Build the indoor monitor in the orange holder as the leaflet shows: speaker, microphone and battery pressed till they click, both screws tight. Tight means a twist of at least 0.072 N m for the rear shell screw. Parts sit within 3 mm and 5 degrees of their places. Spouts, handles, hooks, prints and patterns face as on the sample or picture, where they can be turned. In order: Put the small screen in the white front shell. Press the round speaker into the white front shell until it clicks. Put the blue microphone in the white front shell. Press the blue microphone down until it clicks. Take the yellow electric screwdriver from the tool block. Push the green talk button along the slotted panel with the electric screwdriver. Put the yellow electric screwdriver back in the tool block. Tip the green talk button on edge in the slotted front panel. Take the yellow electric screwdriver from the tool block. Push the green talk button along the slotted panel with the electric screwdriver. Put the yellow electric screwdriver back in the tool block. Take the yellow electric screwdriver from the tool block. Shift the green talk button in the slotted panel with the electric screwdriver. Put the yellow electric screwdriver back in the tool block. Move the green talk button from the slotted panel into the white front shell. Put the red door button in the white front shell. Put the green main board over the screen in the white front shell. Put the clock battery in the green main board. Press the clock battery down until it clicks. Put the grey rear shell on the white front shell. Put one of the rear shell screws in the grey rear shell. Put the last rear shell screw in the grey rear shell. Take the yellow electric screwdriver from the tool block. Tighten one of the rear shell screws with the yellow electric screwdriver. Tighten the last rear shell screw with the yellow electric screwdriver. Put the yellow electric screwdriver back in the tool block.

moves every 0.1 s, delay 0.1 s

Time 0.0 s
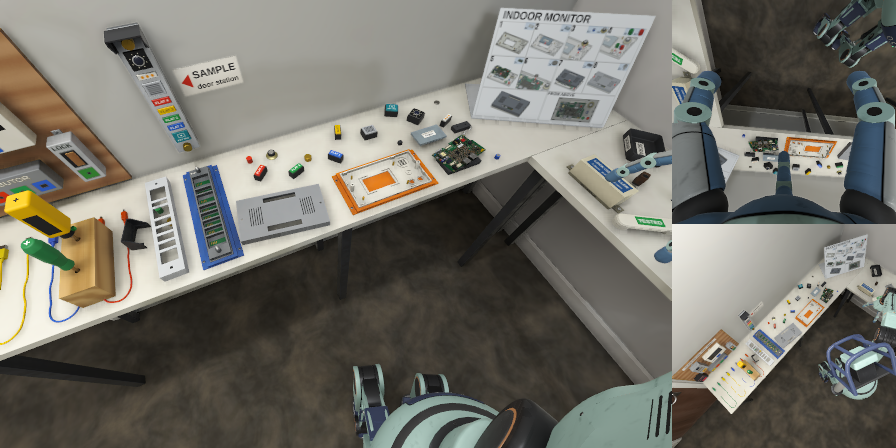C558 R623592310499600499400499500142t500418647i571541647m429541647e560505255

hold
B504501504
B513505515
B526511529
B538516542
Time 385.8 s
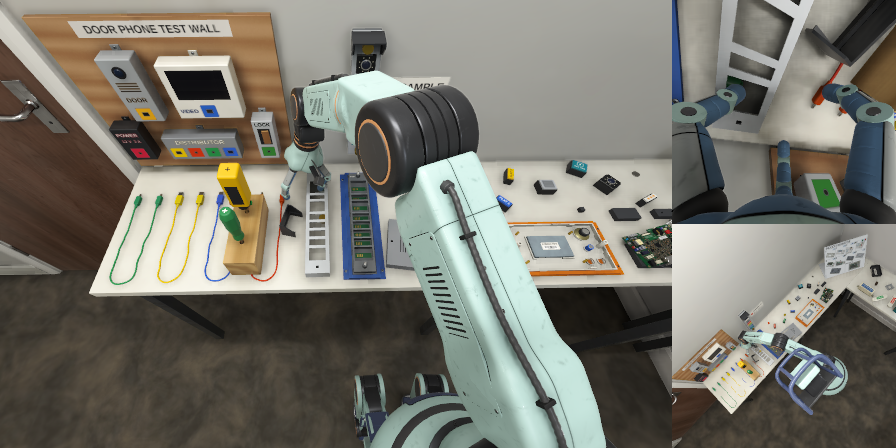C558 R475660380481598500402481509096t500444646i548528647m451528647e519556311

R496502500
R496503500
R497504500
R498504500
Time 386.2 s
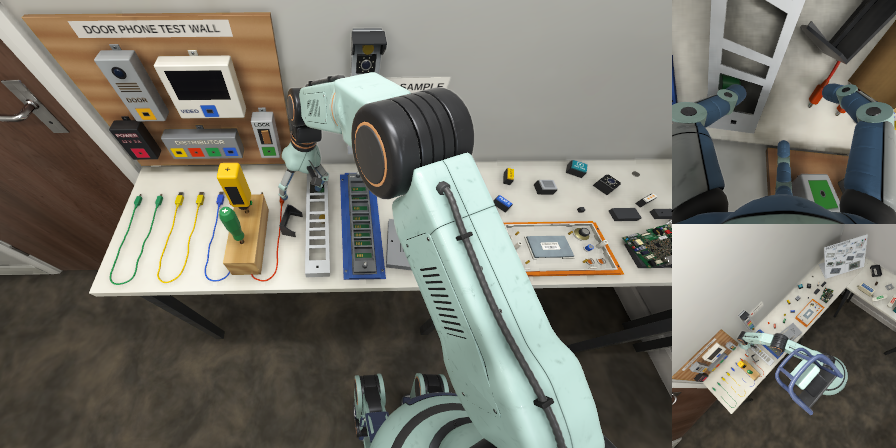C558 R474660380481598500402481509095t500445646i548528647m451528647e518557311

R499503500
R498501500
R498501500
R498502501
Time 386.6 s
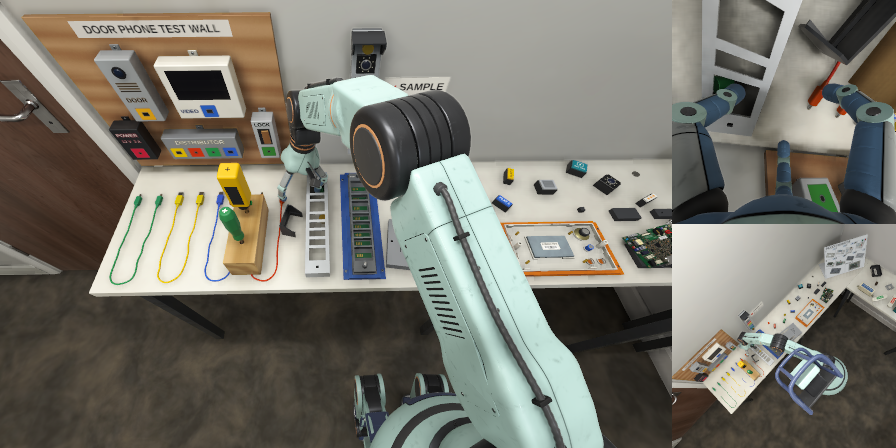C558 R473661380481598500402481509096t500444646i548528647m451528647e518558311

R497502501
R497501500
R497501499
R497501500
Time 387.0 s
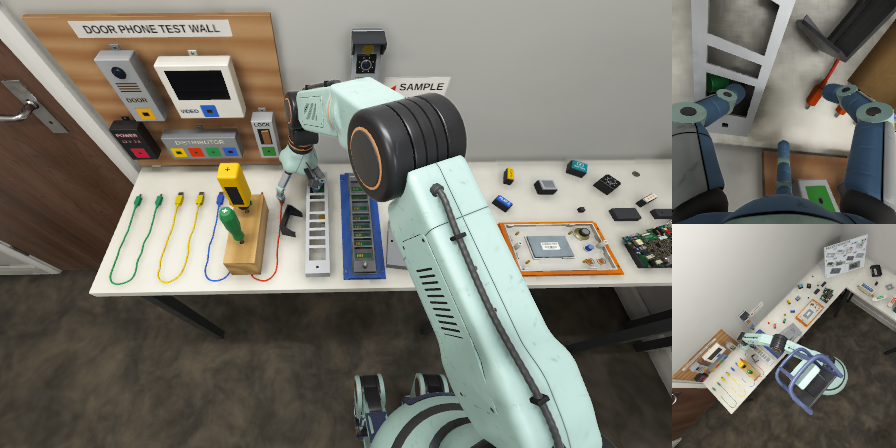C558 R472662380481598500402481509096t500444646i548528647m451528647e517559311

R497501500
hold
hold
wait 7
R500498499
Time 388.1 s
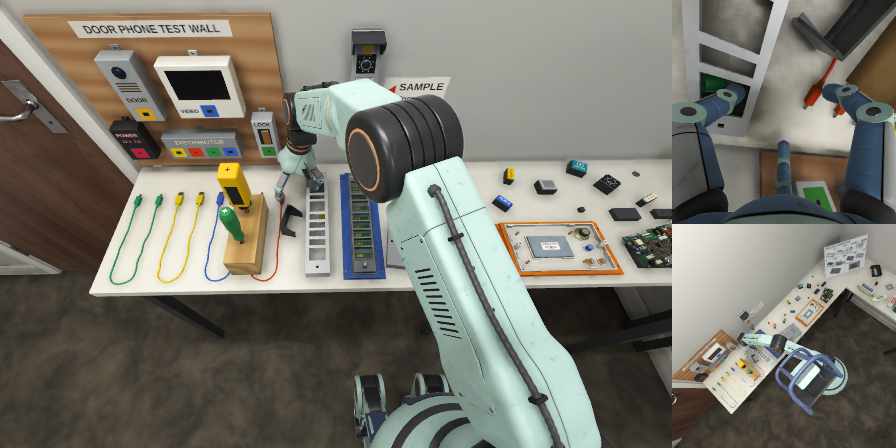C558 R471662380481598500402481509096t500444646i548528647m451528647e517559311

R501496498
R503496499
R505497500
R504499500
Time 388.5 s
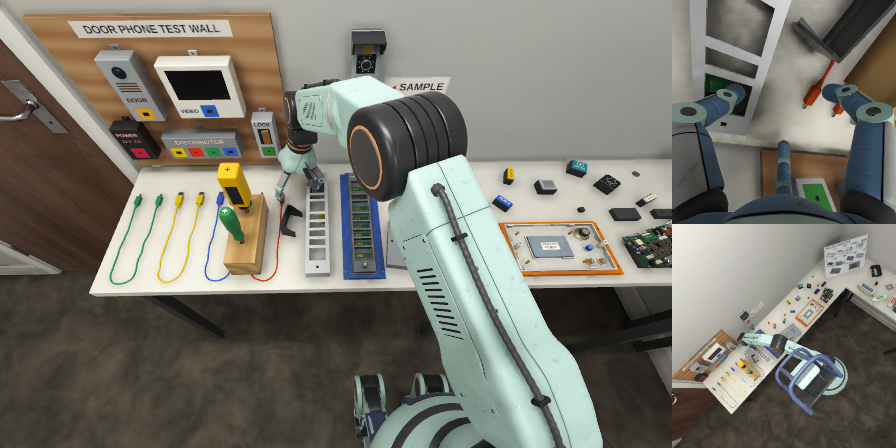C558 R472661379481598500402481509096t500444646i548528647m451528647e518558311

R502500500
R501501500
R501502500
R501502500
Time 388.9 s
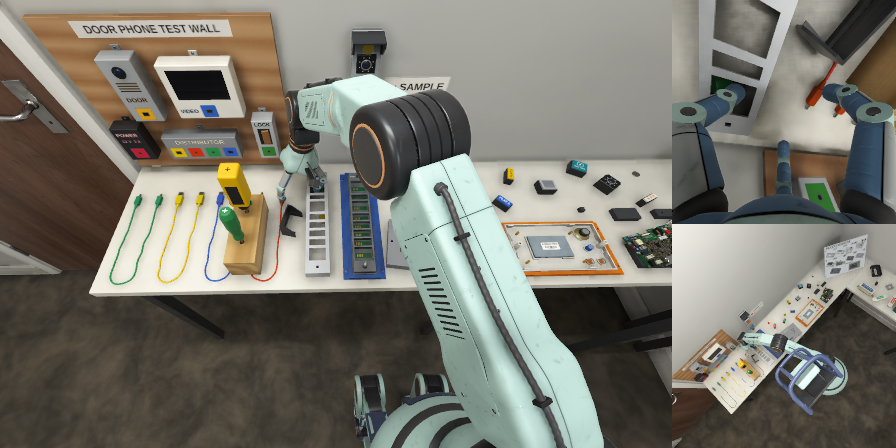C558 R473661379481598500402481509096t500444646i548528647m451528647e518557311

hold
R500501500
R500502500
hold
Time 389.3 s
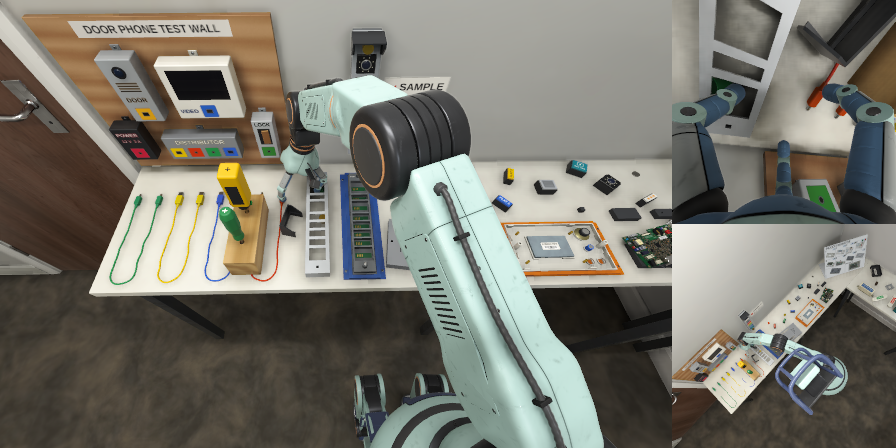C558 R473662379481598500402481509096t500444646i548528647m451528647e518558311

R500501500
hold
R499501500
hold
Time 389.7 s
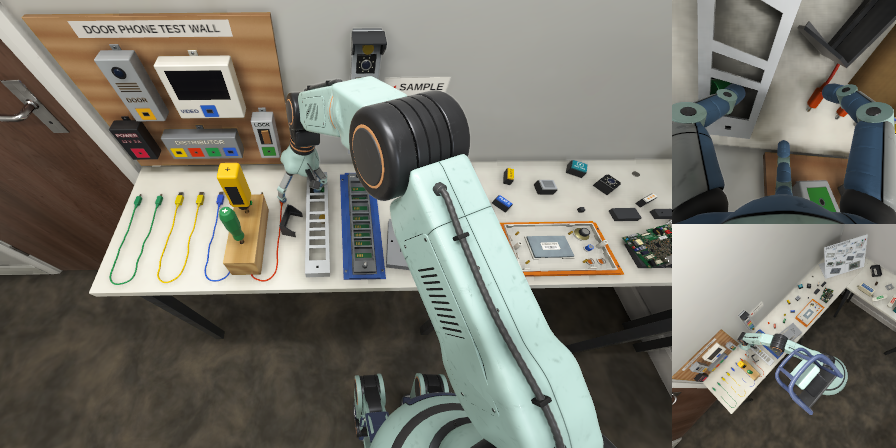C558 R473662379481598500402481509096t500444646i548528647m451528647e518558311

R499501500
R498501500
R498501500
R498501500
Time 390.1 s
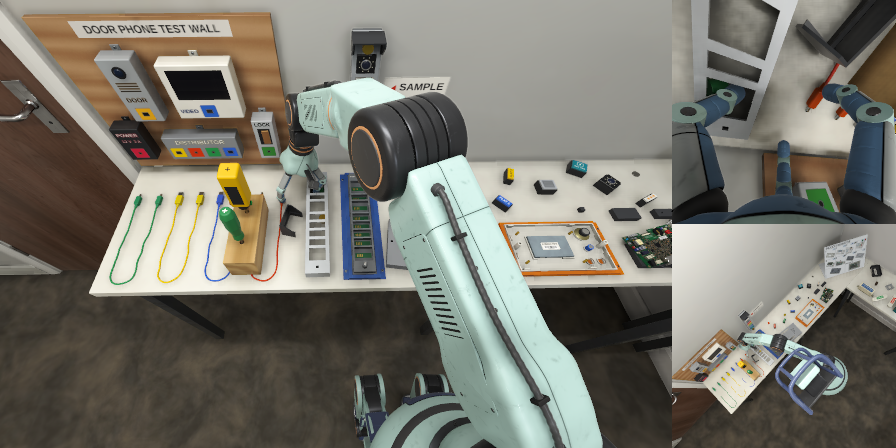C558 R472663379481598500402481509096t500444646i548528647m451528647e517559311

R497500500
R497499500
R498499500
R499496500
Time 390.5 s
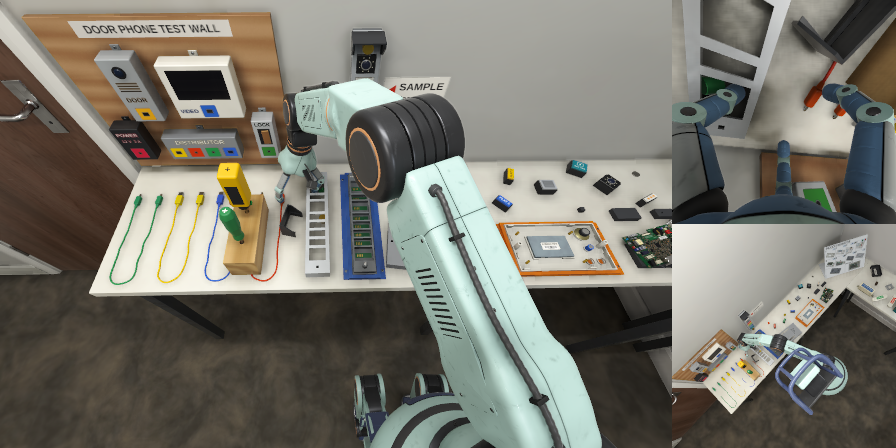C558 R471662379481598500402481509096t500444646i548528647m451528647e517559311

R500492500
R501489500
R502490500
R501494500
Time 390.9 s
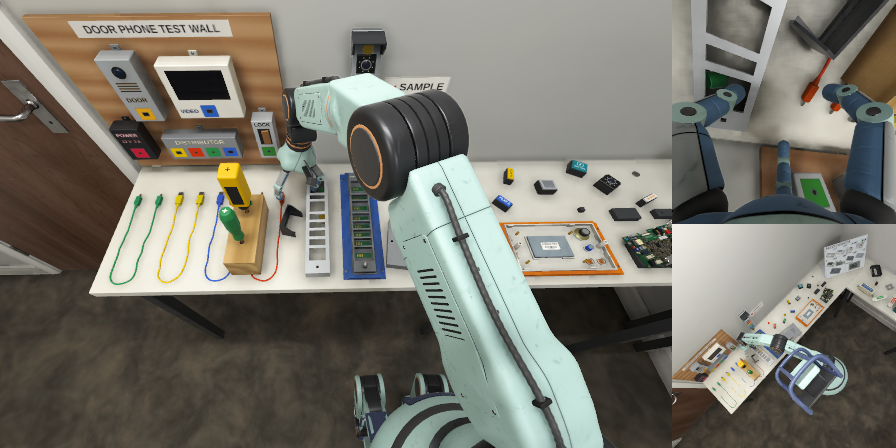C558 R471658379481598500402481509096t500444646i548528647m451528647e518557310

hold
hold
hold
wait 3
R502503499
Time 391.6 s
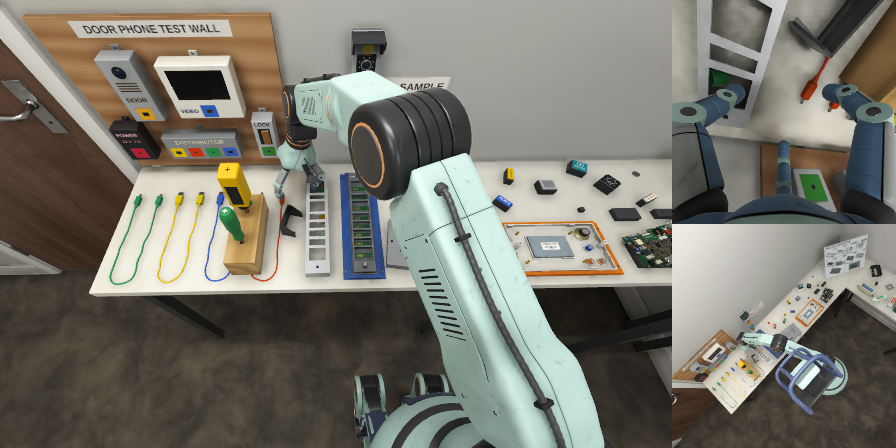C558 R471658379481598500402481509096t500444646i548528647m451528647e518556310

R503506499
R503507500
R503506501
R503504501
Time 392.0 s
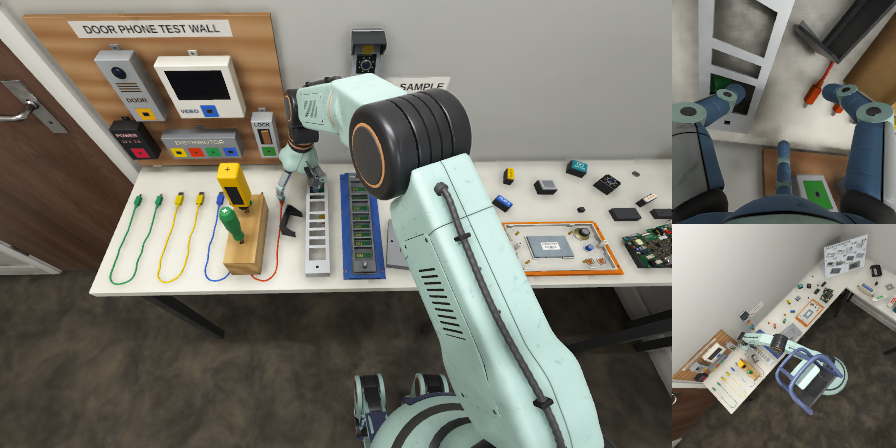C558 R472661379481598500402481509096t500444646i548528647m451528647e518557311

R502502500
R501502500
hold
R501502500
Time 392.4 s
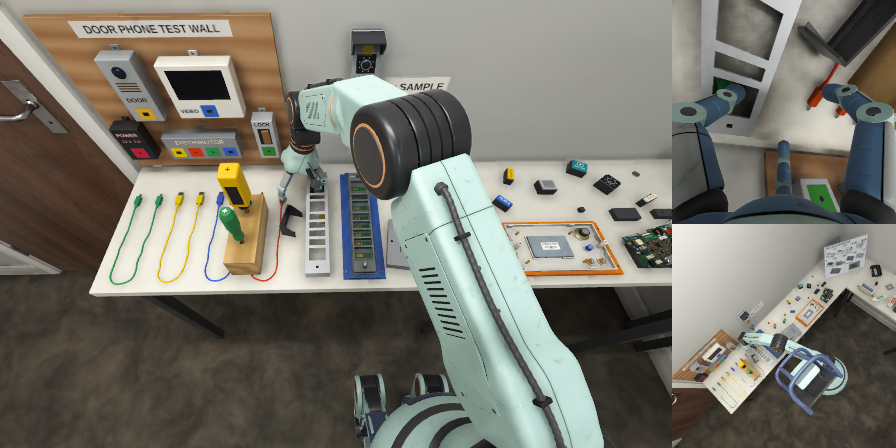C558 R473661379481598500402481509096t500444646i548528647m451528647e518558311

hold
R500502500
hold
R500501500
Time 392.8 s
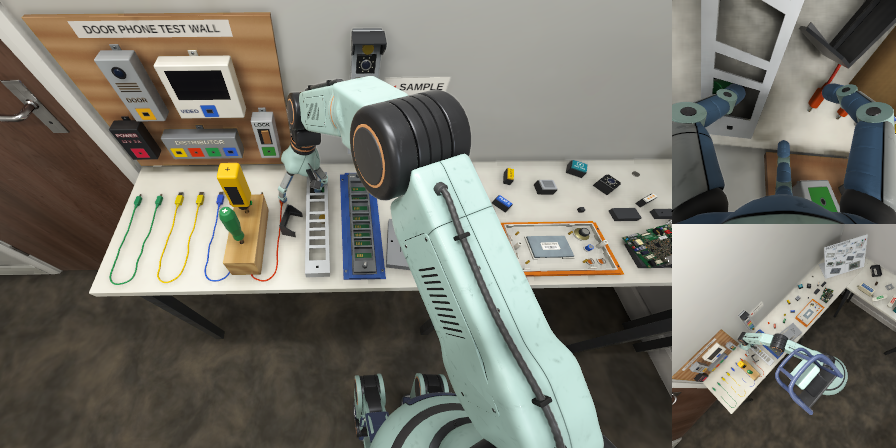C558 R473662379481598500402481509096t500444646i548528647m451528647e518558311

hold
hold
hold
hold
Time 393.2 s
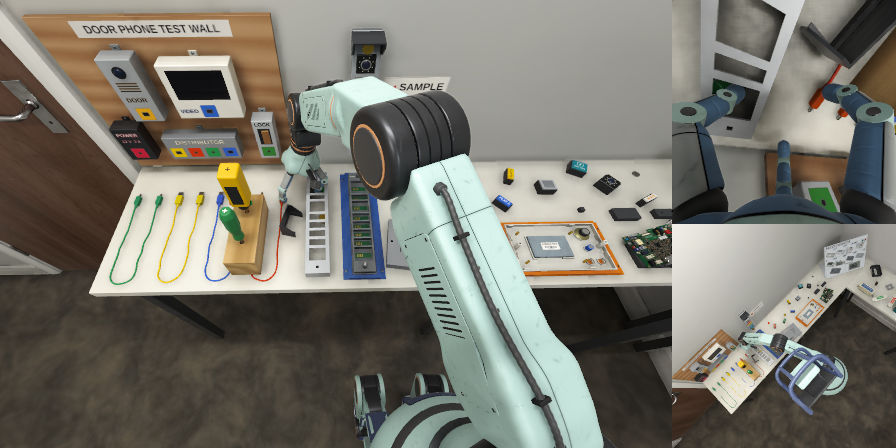C558 R473662379481598500402481509096t500444646i548528647m451528647e518558311

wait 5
R500501500
hold
R499501500
R499501500
R499501500
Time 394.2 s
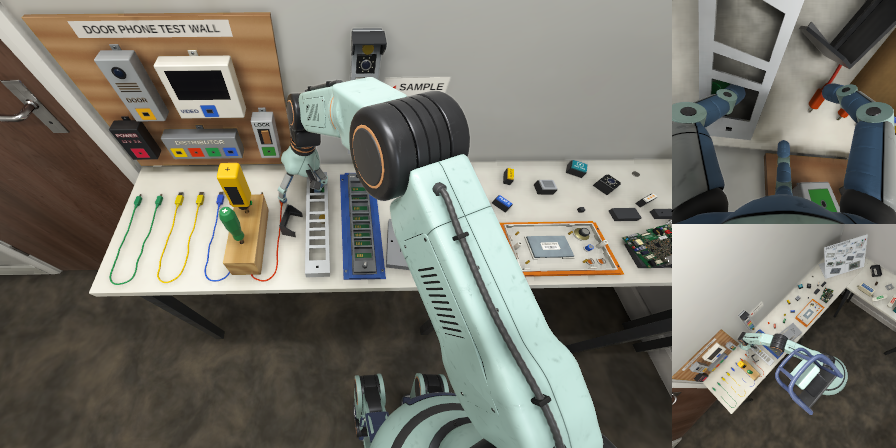C558 R473663379481598500402481509096t500444646i548528647m451528647e518558311

R499501500
R498501500
R497500500
R497499500
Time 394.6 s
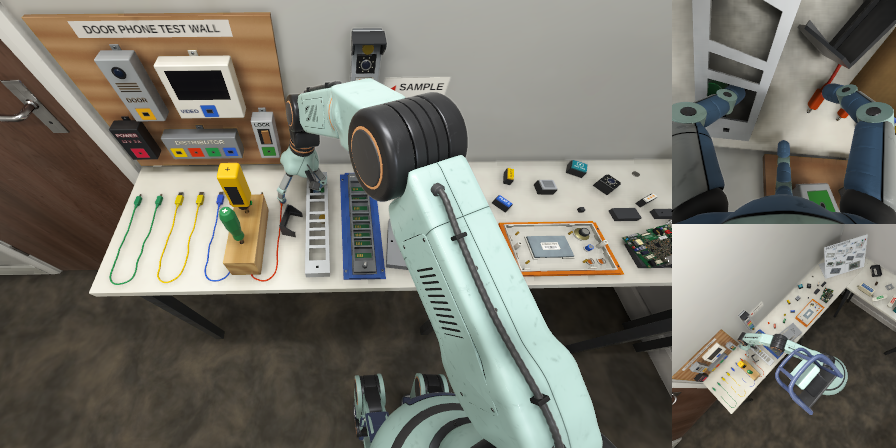C558 R472663379481598500402481509096t500444646i548528647m451528647e518559311

R497499500
R498499500
R498498499
R498494499
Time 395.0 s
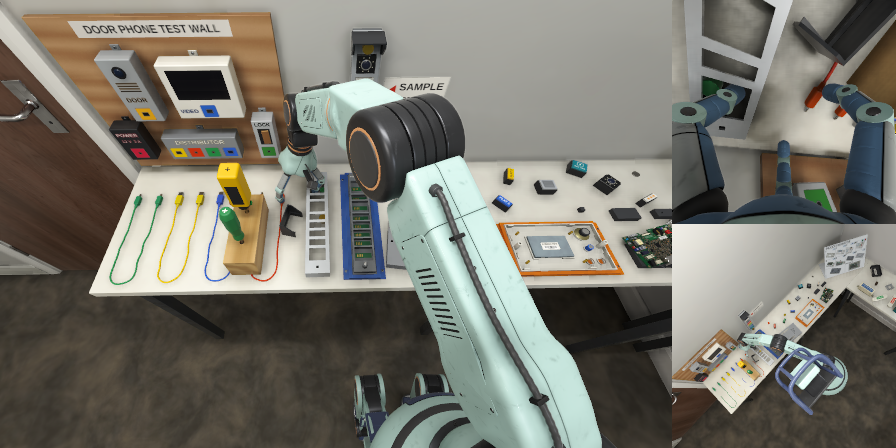C558 R471662379481598500402481509096t500444646i548528647m451528647e517559311

R499491500
R501490500
R502490500
R502494500
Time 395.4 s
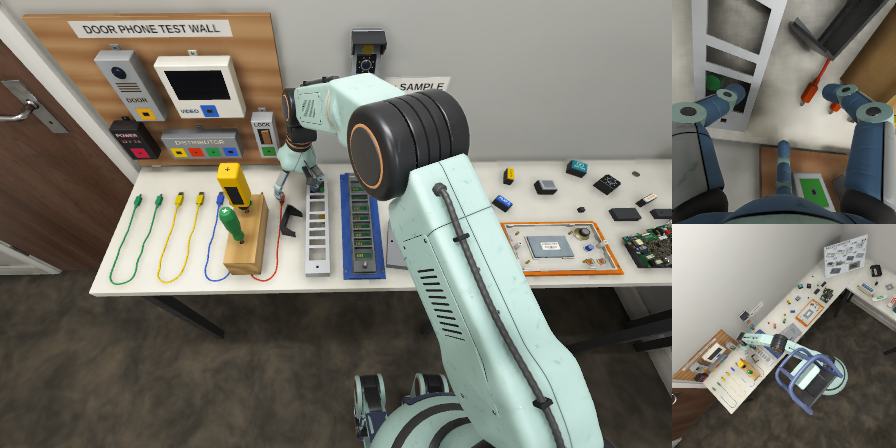C558 R471659379481598500402481509096t500444646i548528647m451528647e517557310

hold
hold
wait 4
R503499501
R507499502
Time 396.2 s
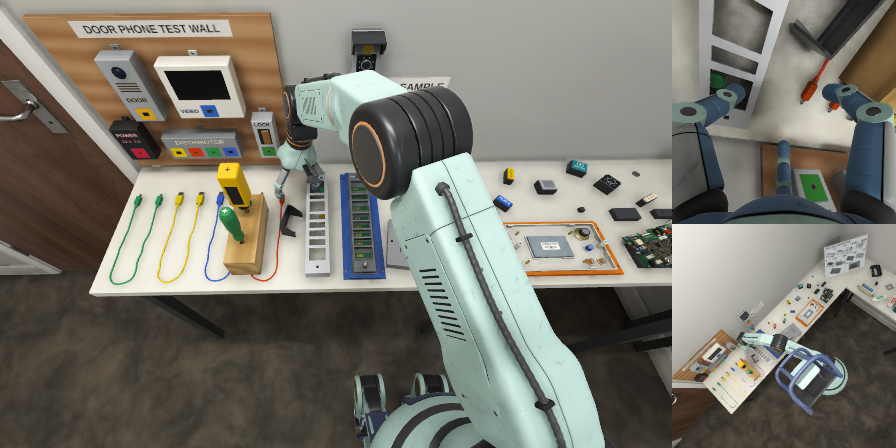C558 R472658379481598500402481509096t500444646i548528647m451528647e518556310

R510500502
R510501501
R507501500
R504502500
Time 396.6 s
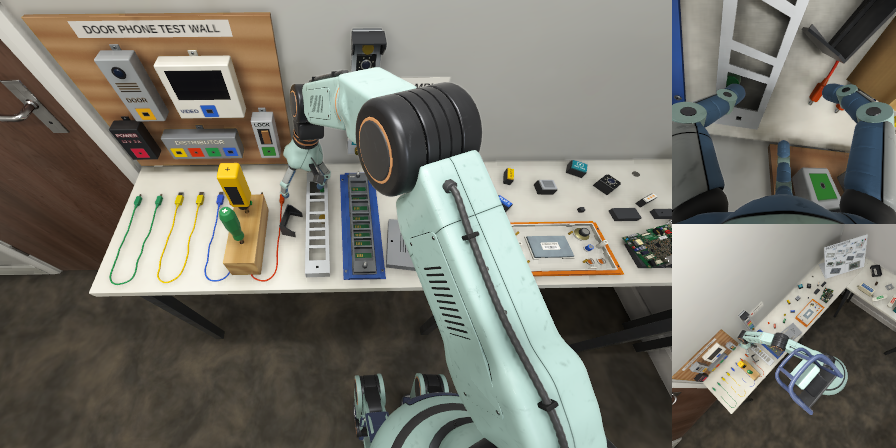C558 R475658380481598500402481509096t500444646i548528647m451528647e520555310

R501502500
R500503500
hold
R500501500
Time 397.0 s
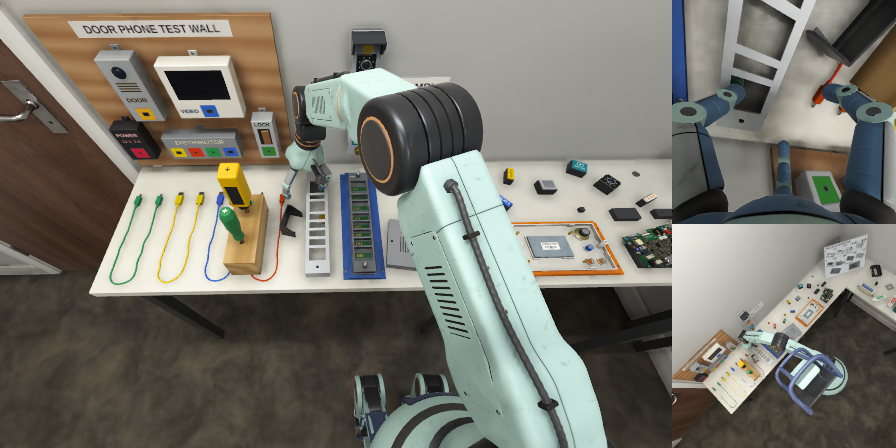C558 R476659380481598500402481509096t500444646i548528647m451528647e520555310

hold
R499501500
R498501501
hold
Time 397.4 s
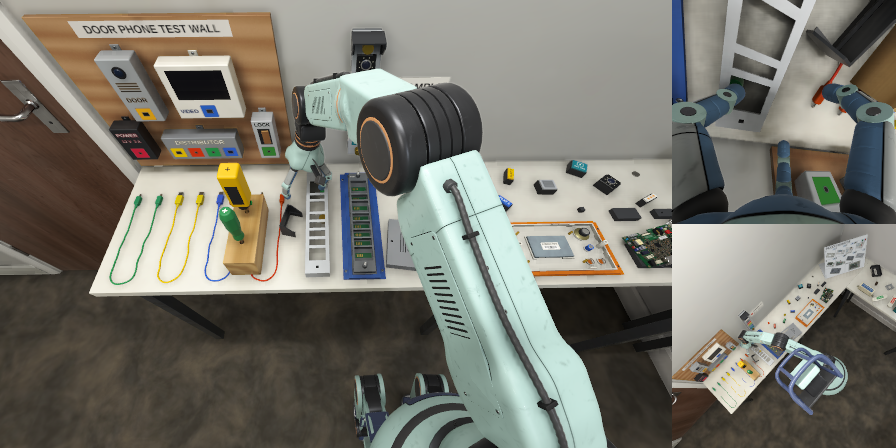C558 R476659380481598500402481509096t500444646i548528647m451528647e520556311

R498501500
R498501500t500501501
hold
hold
